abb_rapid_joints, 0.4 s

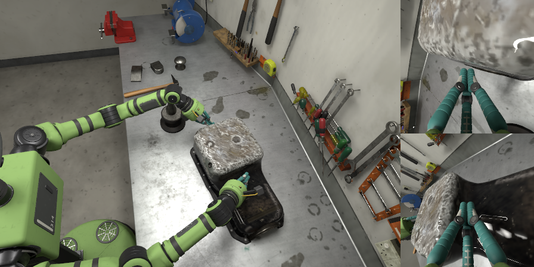R joints 76 7 -51 38 -100 39 -16, 783 1 144, 67 61 -42, 57 -79 -24, 2. L joints 62 33 -29 63 59 -67 141, 729 282 111, 68 -31 -67, -62 -74 -28, 2. Torso joints 714. Camera 486 -376 1042, 16 55 -82, 97 -22 4
T_ROB_R: MoveAbsJ [75.5,6.7,-51.4,37.9,-99.6,39.3,-16.4], vmax, fine, tool0;
T_ROB_R: g_MoveTo 1.8;
T_ROB_L: MoveAbsJ [61.8,33.2,-29.0,63.2,59.4,-67.3,140.6], vmax, fine, tool0;
T_ROB_L: g_MoveTo 1.8;
Set_torso [714.4];

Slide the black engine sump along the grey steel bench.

T_ROB_R: MoveAbsJ [76.6,2.1,-52.3,33.4,-100.3,37.3,-16.1], vmax, fine, tool0;
T_ROB_R: g_MoveTo 0.0;
T_ROB_L: MoveAbsJ [62.5,30.3,-30.4,62.2,56.9,-66.4,142.5], vmax, fine, tool0;
T_ROB_L: g_MoveTo 0.0;
